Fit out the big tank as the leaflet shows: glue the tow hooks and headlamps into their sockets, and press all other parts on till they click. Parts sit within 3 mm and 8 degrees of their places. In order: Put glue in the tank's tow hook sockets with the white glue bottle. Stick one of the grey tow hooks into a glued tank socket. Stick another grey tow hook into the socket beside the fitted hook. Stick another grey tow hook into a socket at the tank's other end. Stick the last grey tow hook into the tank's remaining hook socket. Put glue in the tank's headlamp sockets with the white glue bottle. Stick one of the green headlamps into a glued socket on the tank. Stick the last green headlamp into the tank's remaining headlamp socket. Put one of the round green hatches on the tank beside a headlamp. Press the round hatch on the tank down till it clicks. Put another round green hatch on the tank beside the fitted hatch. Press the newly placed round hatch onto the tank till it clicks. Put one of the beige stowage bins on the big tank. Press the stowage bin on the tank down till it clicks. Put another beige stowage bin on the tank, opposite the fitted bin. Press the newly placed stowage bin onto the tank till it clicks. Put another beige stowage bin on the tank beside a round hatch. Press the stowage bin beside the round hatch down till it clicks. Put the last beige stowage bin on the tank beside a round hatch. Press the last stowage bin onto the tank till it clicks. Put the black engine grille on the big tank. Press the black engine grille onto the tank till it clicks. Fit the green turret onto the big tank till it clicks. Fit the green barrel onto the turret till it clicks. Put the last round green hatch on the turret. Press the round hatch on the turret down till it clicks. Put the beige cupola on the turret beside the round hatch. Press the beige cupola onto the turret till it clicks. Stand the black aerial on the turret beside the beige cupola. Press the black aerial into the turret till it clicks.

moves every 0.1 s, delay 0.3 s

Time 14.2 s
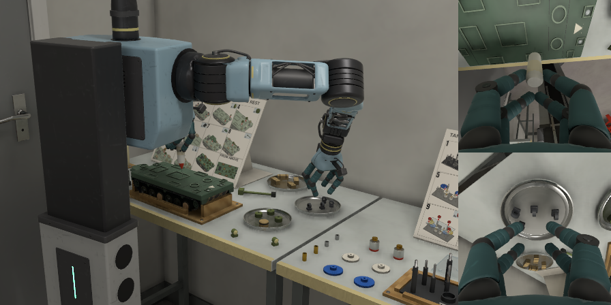C518 R564649643488595528407500462031t519477631i519524631m481524631r481476631e560557563 L457618646485598484569499428017t519516631i519483631m481493628r481508628e398569690

L453500539
L465501528
L480505516
L491510507
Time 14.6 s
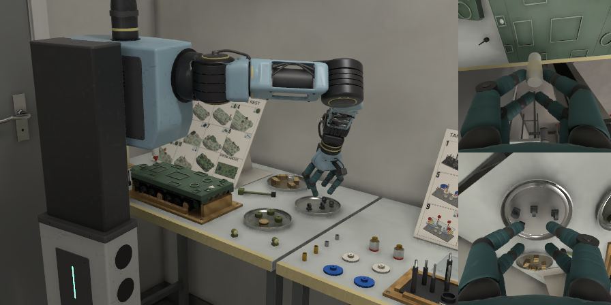C518 R564649643488595528407500462031t519477631i519524631m481524631r481476631e560557562 L436618664485597484569499428017t519516631i519483631m481493628r481508628e370565687

L498510501
hold
L499497499
L499489502
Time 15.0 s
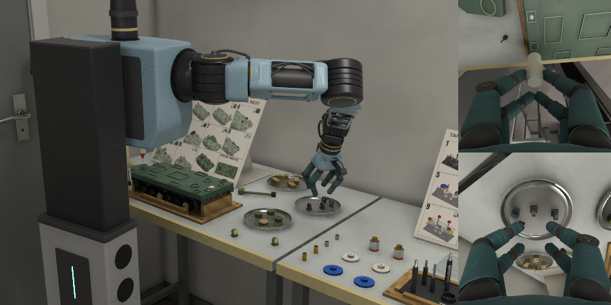C518 R564649643488595528407500462031t519477631i519524631m481524631r481476631e560557563 L427619671484597484569499427017t519516631i519483631m481493628r481508628e360564684

L499484514t500494498i500513495
L500484530e502490502
L499488552
L497491569
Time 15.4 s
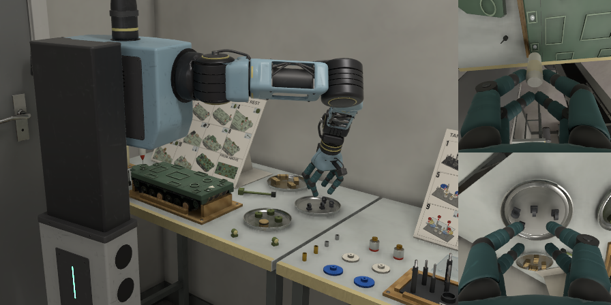C518 R564649643488595528407500462031t519477631i519524631m481524631r481476631e560557563 L427620671484597484569500427017t519516631i519483631m481493628r481508628e360564684

L492494578
L486495580
L476497578
L468498575
